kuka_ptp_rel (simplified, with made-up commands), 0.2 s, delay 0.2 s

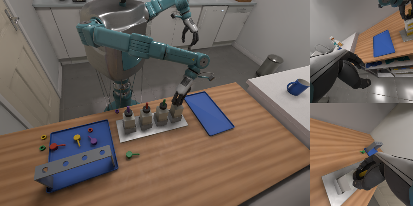R joints 106 0 -117 49 93 -107 142, 578 -151 158, 0 -1 -100, -16 -99 1, 33, tips 15 22 125, 24 69 125, 7 71 125. L joints 143 66 -115 140 80 -76 73, 402 238 278, 0 0 -100, -100 1 0, 46, tips 15 -16 124, 23 -77 125, 6 -77 126. Torso joints 310. Base. Camera 719 -676 710, -32 59 -75, 82 57 10

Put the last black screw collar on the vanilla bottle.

R: PTP_REL {A1 2.70, A2 7.52, A3 -0.28, A4 14.65, A5 -9.14, A6 9.81, A7 -12.01}
R: GRIP(41.8)
R: SET_thumb({thumb_x 0.2, thumb_y -2.2, thumb_z 0.0})
R: SET_index({index_x 0.0, index_y 1.7, index_z 0.0})
R: SET_middle({middle_x 0.0, middle_y 1.4, middle_z 0.0})
L: PTP_REL {A1 -0.02, A2 -0.14, A3 0.01, A4 -0.03, A5 0.01, A6 0.00, A7 0.09}
L: GRIP(45.2)
